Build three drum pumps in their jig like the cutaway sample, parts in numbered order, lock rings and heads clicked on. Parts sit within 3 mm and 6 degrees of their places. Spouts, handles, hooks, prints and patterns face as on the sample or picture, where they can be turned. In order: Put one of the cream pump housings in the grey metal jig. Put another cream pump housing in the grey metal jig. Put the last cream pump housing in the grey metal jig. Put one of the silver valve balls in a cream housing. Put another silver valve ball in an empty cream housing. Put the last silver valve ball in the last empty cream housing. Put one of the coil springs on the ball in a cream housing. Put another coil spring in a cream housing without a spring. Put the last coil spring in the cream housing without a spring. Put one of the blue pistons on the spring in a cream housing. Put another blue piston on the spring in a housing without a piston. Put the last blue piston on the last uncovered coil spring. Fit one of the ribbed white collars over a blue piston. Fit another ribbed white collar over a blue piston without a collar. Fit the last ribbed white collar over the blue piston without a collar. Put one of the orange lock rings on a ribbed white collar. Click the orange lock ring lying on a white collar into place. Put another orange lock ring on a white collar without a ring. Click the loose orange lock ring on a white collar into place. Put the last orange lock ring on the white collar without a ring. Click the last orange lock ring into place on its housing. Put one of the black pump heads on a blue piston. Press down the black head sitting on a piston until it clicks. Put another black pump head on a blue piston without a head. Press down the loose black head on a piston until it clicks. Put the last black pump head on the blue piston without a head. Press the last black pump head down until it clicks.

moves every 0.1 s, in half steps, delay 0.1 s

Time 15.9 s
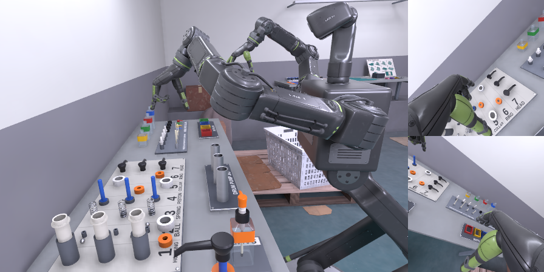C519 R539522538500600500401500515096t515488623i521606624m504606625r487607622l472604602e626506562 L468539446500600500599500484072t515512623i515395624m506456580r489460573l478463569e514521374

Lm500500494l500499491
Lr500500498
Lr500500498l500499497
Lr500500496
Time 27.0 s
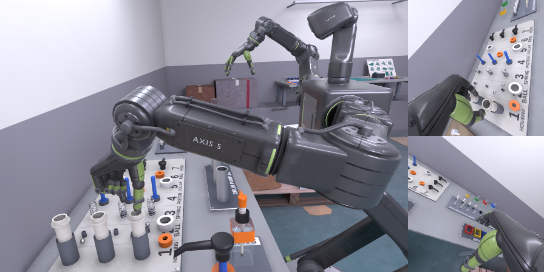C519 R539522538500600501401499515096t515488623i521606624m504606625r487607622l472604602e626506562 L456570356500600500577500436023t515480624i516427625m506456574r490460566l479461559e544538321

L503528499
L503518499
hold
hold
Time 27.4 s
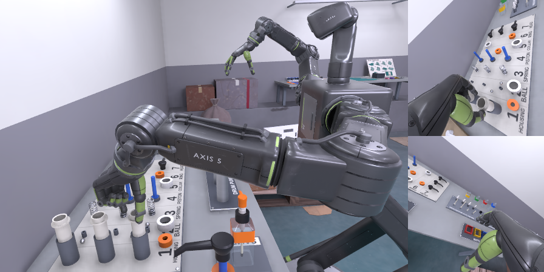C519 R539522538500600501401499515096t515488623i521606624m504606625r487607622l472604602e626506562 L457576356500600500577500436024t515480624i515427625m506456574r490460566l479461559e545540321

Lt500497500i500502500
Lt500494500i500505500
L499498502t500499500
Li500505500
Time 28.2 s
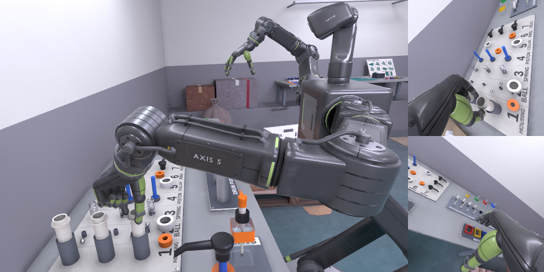C519 R539522538500600501401499515096t515488623i521606624m504606625r487607622l472604602e626506562 L456576356500600500577500436019t514479624i515435626m506456574r490460566l479461559e545540321

Li500505500
hold
Lt501494499i501504498m500500499r500500499
Lt501493499i501503499m500500497r500500497l500500498
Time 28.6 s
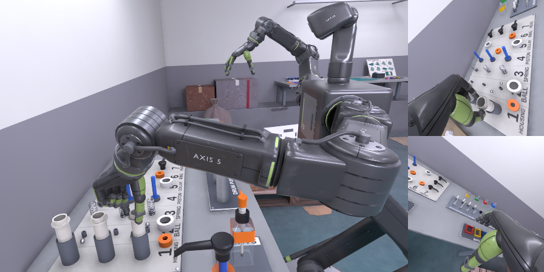C519 R539522538500600500401499515096t515488623i521606624m504606625r487607622l472604602e626506562 L456576356500600500577500436018t514480624i515439626m506456574r490460566l479461559e545540321

Lt501492499i501504499
Lm500500497r500500497l500500497
Lm500500497r500499498
Li500505498m500500497r500499498l500499498
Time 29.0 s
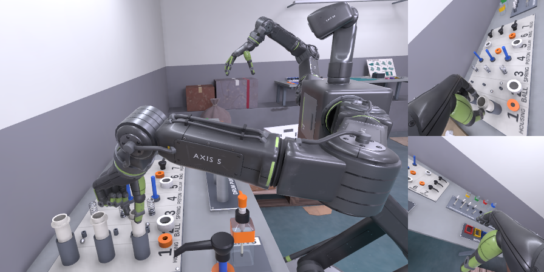C519 R539522538500600501401499515096t515488623i521606624m504606625r487607622l472604602e626506562 L456576356500600500577500436014t515477624i516440625m506456571r490460563l479461557e545540321

Lt501493499i501506498m500500497r500499498
Li501506498r500499498l500499498
Lt501492499m500500497r499499498
Li501506499r499499498l500499498
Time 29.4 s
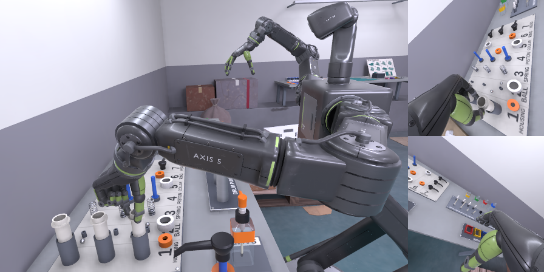C519 R539522538500600501401499515096t515488623i521606624m504606625r487607622l472604602e626506562 L456576356500600500577500436013t515476624i516441625m506456568r490459561l478460555e545540321

Lm500500497r500499498
Lr500499498l500499498
Lt501492499i501507498
L502490501
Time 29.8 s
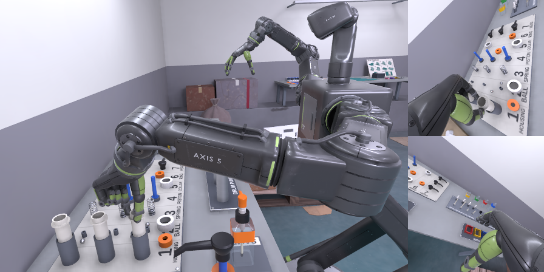C519 R539522538500600501401499515096t515488623i521606624m504606625r487607622l472604602e626506562 L456576356499600500577500436012t515475624i516442625m506456565r490458558l478459553e545540321

L502470501
L499440502
L501412503t500496499i500504499m500500501l501500501e491468511
L506400506t500499499m500500502r500501501l501501501
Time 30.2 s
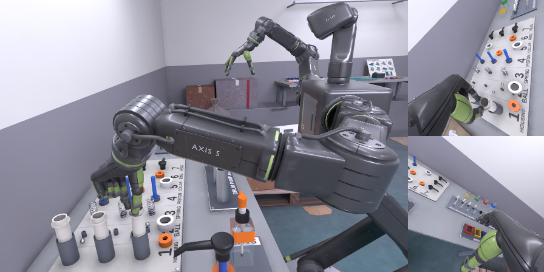C519 R539522538500600501401500515096t515488623i521606624m504606625r487607622l472604602e626506562 L456567356500600500577500436002t515469624i517447624m506456565r490457558l478459552e544536322

L511398512t500502501i499495502m500500505r500502504l501502504
L522412522t500498501i500500502m500500509r500502508l500502507
L519450518
Lt500495500i501505500
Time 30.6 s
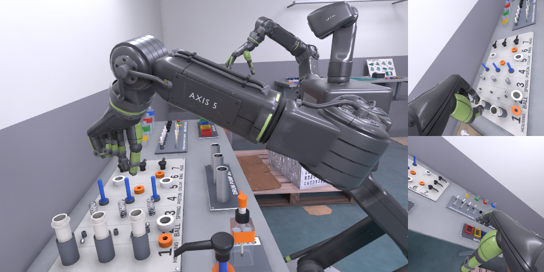C519 R539522538500600500401500515096t515488623i521606624m504606625r487607622l472604602e626506562 L459547359499600500577500436004t515469624i516444626m507456572r490460564l479461558e542530324

Lt500495500
Lt500495500i500503499
L501508498t500508500i498488500
L501526496t500516500i498477500
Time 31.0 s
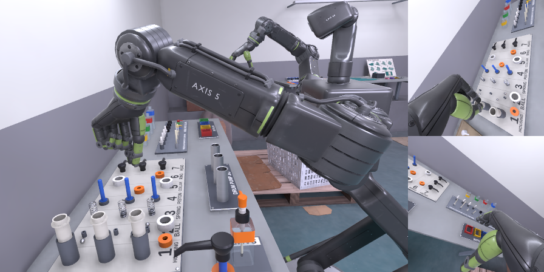C519 R539522538500600501401499515096t515488623i521606624m504606625r487607622l472604602e626506562 L460547359500600500577500436000t515463624i517449625m506456574r490460566l478461560e542531324

L501552491
L500574486
L500580486i500496500
L501566488
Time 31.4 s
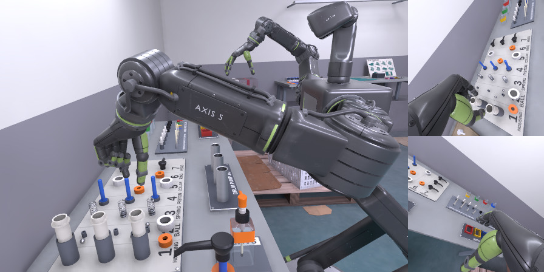C519 R539522538500600500401499515096t515488623i521606624m504606625r487607622l472604602e626506562 L460560357500600500577500436023t515479624i515427626m507456574r490460566l478461560e545536321

L500544493
hold
L502502501
hold
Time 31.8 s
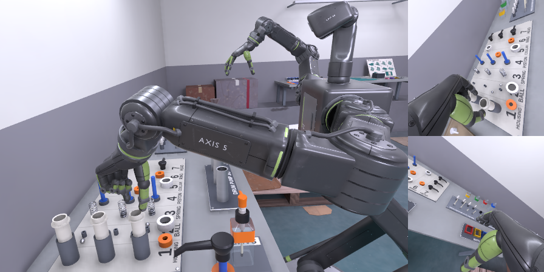C519 R539522538500600501401499515096t515488623i521606624m504606625r487607622l472604602e626506562 L459568356500600500577500436024t515480624i515426626m507456574r490460566l478461560e547539320

hold
L500516500
L500534500
L500532500
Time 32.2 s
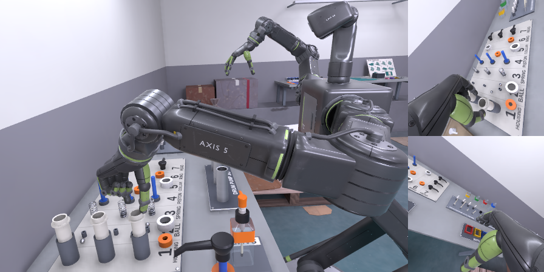C519 R539522538500600501401499515096t515488623i521606624m504606625r487607622l472604602e626506562 L459572356500600500577500436024t515480624i515426626m507456574r490460566l478461560e547540319

L499520502
L499508502
L502502501
hold
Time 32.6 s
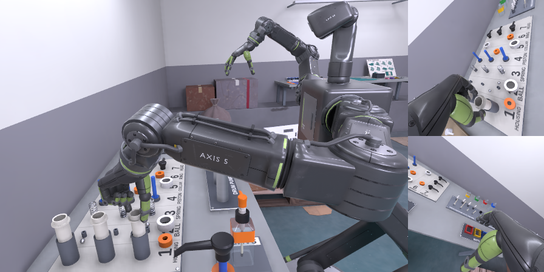C519 R539522538500600501401499515096t515488623i521606624m504606625r487607622l472604602e626506562 L459575356500600500577500436024t515480624i515426626m507456574r490460566l478461560e547541319

hold
Lt500494500i500506500
hold
L501498498i500506500
Lt500496500i500506500
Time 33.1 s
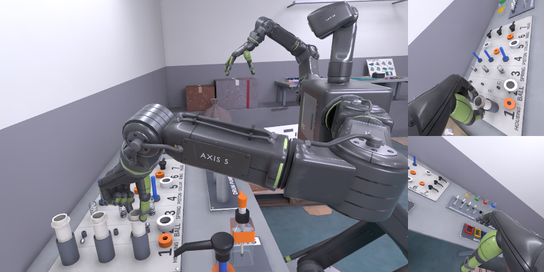C519 R539522538500600501401499515096t515488623i521606624m504606625r487607622l472604602e626506562 L459575356500600500577500436016t515474624i515432626m507456574r490460566l478461560e547541319

Lt500496500i500506500
Li500507500
Lt500498499i500505498
Lt500493498i501509497m500500497r500500497l501500497
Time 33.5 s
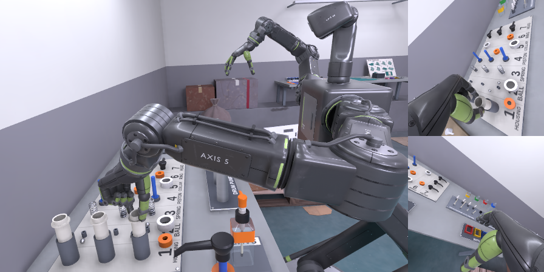C519 R539522538500600500401499515096t515488623i521606624m504606625r487607622l472604602e626506562 L459575356499600500577500436014t515474625i515435626m507456574r490460566l478461560e547541319

L502496501i501508497
L502480501t500490498i501508498m500500497r500500497
L500458500m500500497r500500497l501500497e491482506
L500430500t500491498m500500497e486474510
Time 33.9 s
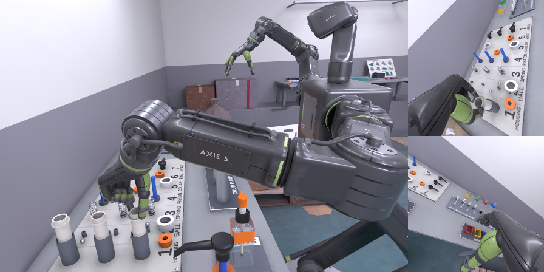C519 R539522538500600501401499515096t515488623i521606624m504606625r487607622l472604602e626506562 L459571356500600500577500436013t515473624i515436625m507456571r490460562l479461556e547539320

L503408502t501492498m500500497r500500497e485470512
L507400507m500500497r500500497l500499498e480466515
L513398516e482464517
L531408533m500500497r500499498e491468511
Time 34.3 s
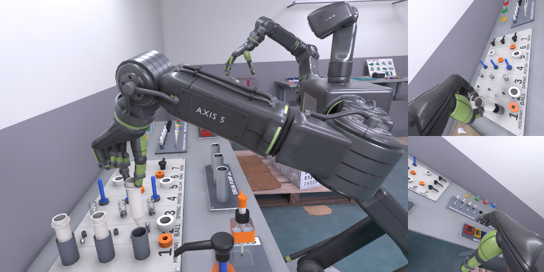C519 R539522538500600500401500515096t515488623i521606624m504606625r487607622l472604602e626506562 L461551357500600500577500436013t515473624i515435625m507456567r490460559l479460553e544532323

L546420550m500500497l500499499e503472502
L560440562
L567458569501500498500
L571476574r499499499
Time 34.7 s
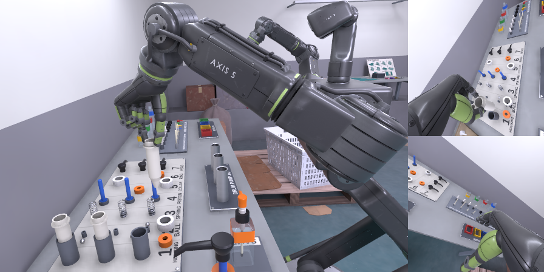C519 R539522538500600500401500515096t515488623i521606624m504606625r487607622l472604602e626506562 L473537370500600500577500436013t515473624i515435625m507456564r490459558l479459553e546528322

L571486577
L570496578
L571504577e509492497
L570512576
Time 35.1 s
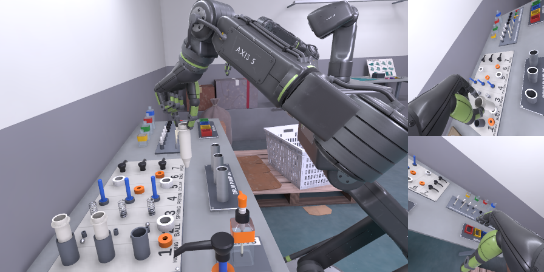C519 R539522538500600500401499515096t515488623i521606624m504606625r487607622l472604602e626506562 L489536387500600500577500436013t515473624i515435625m507456564r490458558l478459552e548527321

L570518576
L568526575
L565536568
L547540548
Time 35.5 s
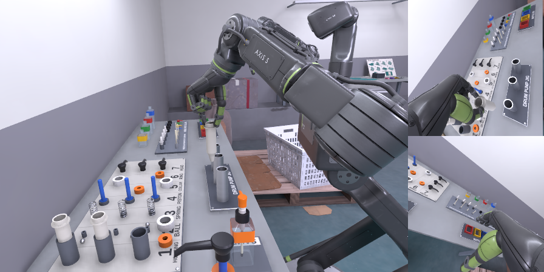C519 R539522538500600500401499515096t515488623i521606624m504606625r487607622l472604602e626506562 L504542403500600500577500436013t515473624i515435625m507456564r490458558l478459552e547526322

L529536529
L513522513
hold
hold
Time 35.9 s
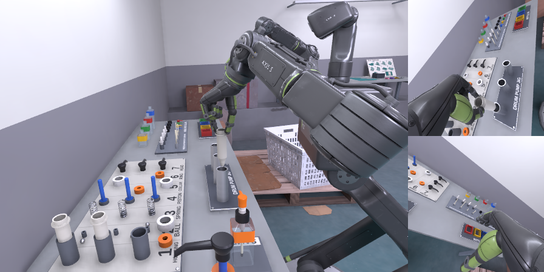C519 R539522538500600500401499515096t515488623i521606624m504606625r487607622l472604602e626506562 L508548407500600500576500436013t515473624i515435625m507456564r490458558l478459552e546527322

hold
hold
hold
L497498498
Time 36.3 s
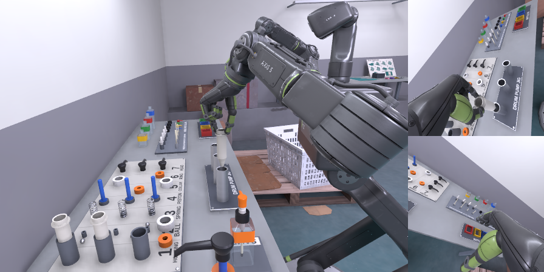C519 R539522538499600500401499515096t515488623i521606624m504606625r487607622l472604602e626506562 L508548407501600500576500435013t515473624i515435625m507456564r490458558l478459552e546527322

hold
hold
hold
L502506501
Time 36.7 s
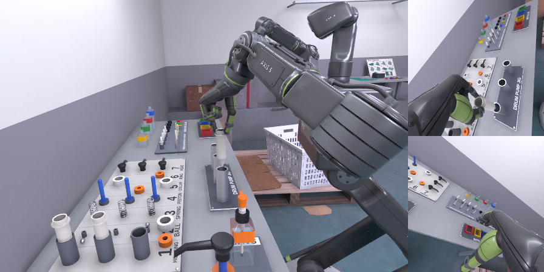C519 R539522538499600500401499515096t515488623i521606624m504606625r487607622l472604602e626506562 L508548407501600500576500435013t515473624i515435625m507456564r490458558l478459552e546527322

L503512502
L502520501
L500528500
L501548498e511512491
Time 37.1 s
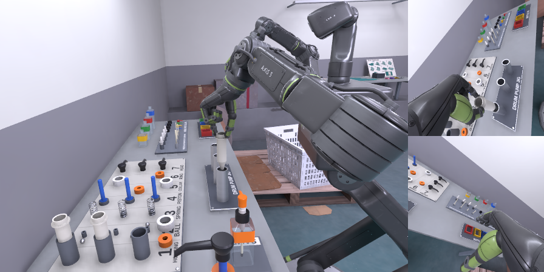C519 R539522538499600500401499515096t515488623i521606624m504606625r487607622l472604602e626506562 L508552407501600500576500435013t515473624i515435625m507456564r490458558l478459552e547529321

L501568498
L501578498
L500576500
L501564498
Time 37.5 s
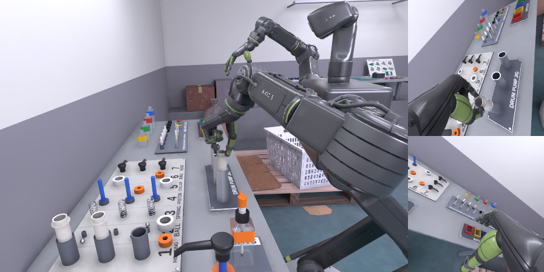C519 R539522538499600500401499515096t515488623i521606624m504606625r487607622l472604602e626506562 L508568407501600500576500435013t516473624i515435626m507456564r490458558l478459552e549534319

L501548498
L501524498
hold
L499500497t499493499
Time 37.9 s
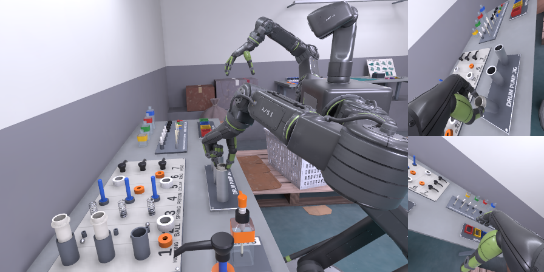C519 R539522538499600500401499515096t515488623i521606624m504606625r487607622l472604602e626506562 L508574407500600500576500435012t516472624i515435626m507456564r490458558l478459552e549536318

hold
Lt499495499i501507499
Lt500498500i501502500
L499498497t500501500i500499500
Lt500503500i500497500
L499494497t500505500i500495500
L498476496t500508500i500492499m500501504r500500503l500502502
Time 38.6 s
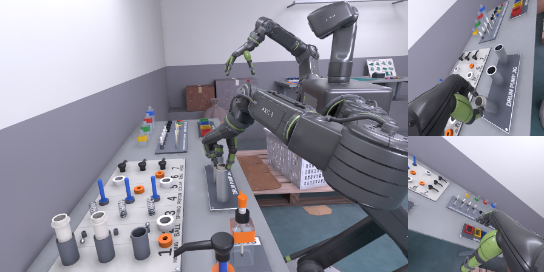C519 R539522538499600500401499515096t515488623i521606624m504606625r487607622l472604602e626506562 L508574407501600500576500435017t516475624i515431626m507456564r490458558l478459552e549536318

L488456492t500505500i500494499m500500506r500500504l501502503
L466452475t499503500i500497500m500500506r500501503l501502503
L444458455i500501500m499500506r500500502l501501503
L426468441i500501500r500500502
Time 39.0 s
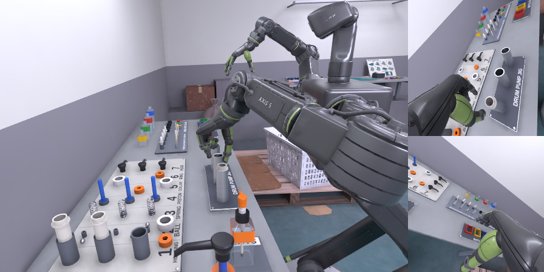C519 R540522538499600500401499515096t515488623i521606624m504606625r487607622l472604602e626506562 L501565402501600500576500436024t515480624i515426626m507456571r490459561l479461556e550535318

L418476435r500500502
L415482433m500500501r500500502l500500502e500496500
L416488434m500500501r500500502
L415490433499500502500r500500502
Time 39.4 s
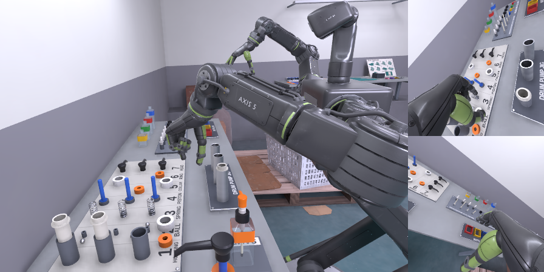C519 R539522538499600500401499515096t515488623i521606624m504606625r487607622l472604602e626506562 L482561387501600501576500436024t515480624i515426625m506457574r490459564l478462558e550535318

L415494433l500499501
L413498432
L415502433r500501501
L416506434
